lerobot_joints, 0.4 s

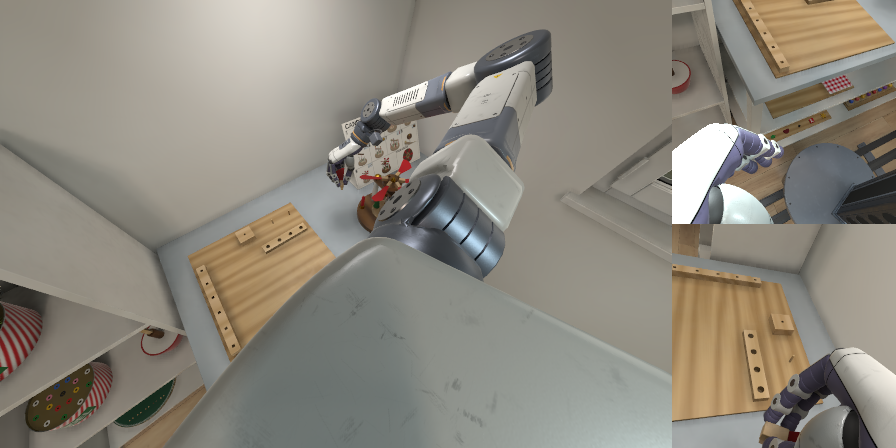R joints 30 99 -65 88 150 -49 -74, 362 -533 1022, -15 18 -97, 82 58 -2, 8, tips 15 34 125, 24 56 126, 6 58 125, -10 42 56, -22 42 51. L joints -57 39 48 133 95 -92 -11, 151 333 1036, -57 -37 -74, -79 49 37, 96, tips 15 12 123, 21 -106 124, 4 -106 125, -13 -107 122, -28 -104 102. Torso joints 850. Base. Head -58 55. Camera 88 -61 1551, 30 -49 -82, -85 -53 0
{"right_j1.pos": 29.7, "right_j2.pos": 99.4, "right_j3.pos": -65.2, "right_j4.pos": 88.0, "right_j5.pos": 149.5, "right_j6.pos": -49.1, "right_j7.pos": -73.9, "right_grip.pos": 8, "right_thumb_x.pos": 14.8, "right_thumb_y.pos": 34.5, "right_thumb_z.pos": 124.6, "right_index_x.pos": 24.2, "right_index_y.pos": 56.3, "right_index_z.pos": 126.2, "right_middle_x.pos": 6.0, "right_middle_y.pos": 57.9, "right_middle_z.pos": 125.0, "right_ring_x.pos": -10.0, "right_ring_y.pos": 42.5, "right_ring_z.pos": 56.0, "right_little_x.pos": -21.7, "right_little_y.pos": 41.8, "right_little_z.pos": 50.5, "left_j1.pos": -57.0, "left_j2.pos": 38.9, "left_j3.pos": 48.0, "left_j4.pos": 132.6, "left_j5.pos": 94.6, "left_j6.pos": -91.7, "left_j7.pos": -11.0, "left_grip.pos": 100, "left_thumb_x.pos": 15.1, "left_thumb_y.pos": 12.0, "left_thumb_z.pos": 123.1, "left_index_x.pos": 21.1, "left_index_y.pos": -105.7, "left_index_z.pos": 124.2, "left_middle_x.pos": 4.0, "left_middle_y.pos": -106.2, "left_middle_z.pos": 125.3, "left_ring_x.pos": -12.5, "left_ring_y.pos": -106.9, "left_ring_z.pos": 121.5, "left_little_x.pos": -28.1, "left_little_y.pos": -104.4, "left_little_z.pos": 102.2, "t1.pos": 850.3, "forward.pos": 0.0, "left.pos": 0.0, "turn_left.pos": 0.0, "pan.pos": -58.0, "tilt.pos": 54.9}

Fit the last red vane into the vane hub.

{"right_j1.pos": 31.1, "right_j2.pos": 97.0, "right_j3.pos": -66.8, "right_j4.pos": 63.3, "right_j5.pos": 151.6, "right_j6.pos": -75.1, "right_j7.pos": -94.3, "right_grip.pos": 0, "right_thumb_x.pos": 16.7, "right_thumb_y.pos": 45.9, "right_thumb_z.pos": 121.4, "right_index_x.pos": 22.2, "right_index_y.pos": 48.4, "right_index_z.pos": 123.2, "right_middle_x.pos": 5.7, "right_middle_y.pos": 53.2, "right_middle_z.pos": 123.0, "right_ring_x.pos": -10.5, "right_ring_y.pos": 42.0, "right_ring_z.pos": 56.7, "right_little_x.pos": -21.3, "right_little_y.pos": 41.9, "right_little_z.pos": 50.4, "left_j1.pos": -57.0, "left_j2.pos": 38.9, "left_j3.pos": 48.0, "left_j4.pos": 132.7, "left_j5.pos": 94.6, "left_j6.pos": -91.7, "left_j7.pos": -11.0, "left_grip.pos": 100, "left_thumb_x.pos": 15.1, "left_thumb_y.pos": 12.0, "left_thumb_z.pos": 123.1, "left_index_x.pos": 21.1, "left_index_y.pos": -105.7, "left_index_z.pos": 124.2, "left_middle_x.pos": 4.0, "left_middle_y.pos": -106.2, "left_middle_z.pos": 125.3, "left_ring_x.pos": -12.5, "left_ring_y.pos": -106.9, "left_ring_z.pos": 121.5, "left_little_x.pos": -28.1, "left_little_y.pos": -104.4, "left_little_z.pos": 102.2, "t1.pos": 850.3, "forward.pos": 0.0, "left.pos": 0.0, "turn_left.pos": 0.0, "pan.pos": -57.9, "tilt.pos": 54.9}
